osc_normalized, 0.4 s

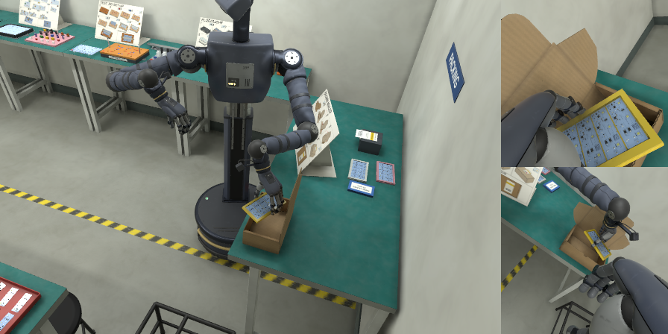R 389 -240 1143, 0 0 -100, 38 93 0, 46, tips 15 16 124, 21 77 126, 4 77 125, -13 77 121, -27 79 109. L 615 111 949, -1 -10 -99, -75 -66 7, 86, tips 15 1 125, 21 -98 126, 4 -100 125, -13 -99 122, -28 -96 107. Base. Camera 1585 -7 1956, -76 4 -65, 1 100 5

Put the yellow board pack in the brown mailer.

[0.000, 0.000, 0.000, 0.000, 0.000, 0.000, 0.05, 0.000, 0.000, 0.000, 0.000, 0.000, 0.000, 0.000, 0.000, 0.000, 0.000, 0.000, 0.000, 0.000, 0.000, 0.000, -0.018, 0.059, -0.126, 0.029, -0.031, 0.442, -0.48, 0.000, 0.000, 0.000, 0.000, 0.000, 0.000, 0.000, 0.000, 0.000, 0.000, 0.000, 0.000, 0.000, 0.000, 0.000, 0.000, 0.000, 0.000]
